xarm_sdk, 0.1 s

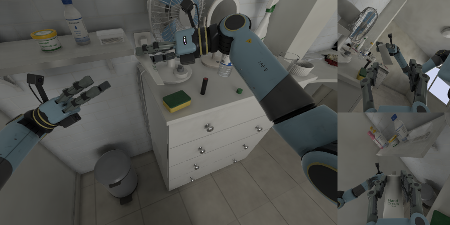R 536 -107 1162, 46 85 -24, 64 -51 -58, 36. L 487 20 1122, -3 -92 39, -79 26 55, 74. Head -21 46. Camera 145 -30 1334, 65 -25 -72, -37 -93 0
right.set_servo_cartesian([535.5, -106.9, 1161.6, -112.8, -51.0, -10.3])
right.set_gripper_position(293)
left.set_servo_cartesian([487.2, 20.3, 1122.0, 54.6, -47.6, 25.6])
left.set_gripper_position(602)
head.move(-21.5, 46.1)

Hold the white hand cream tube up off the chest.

right.set_servo_cartesian([518.7, -53.3, 1170.5, -99.1, -51.4, -16.4])
right.set_gripper_position(0)
left.set_servo_cartesian([481.3, 23.3, 1123.4, 53.7, -42.6, 24.7])
